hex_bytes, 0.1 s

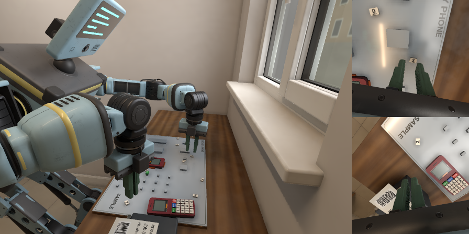R -94 345 405, 0 100 0, 60 0 80, 6. L 83 407 746, -2 100 0, 96 2 -28, 21. Base. Camera 460, 2 34 94, 100 -4 0

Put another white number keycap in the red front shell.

800800800800800800EDE80380E7FB800800800CF5800800800
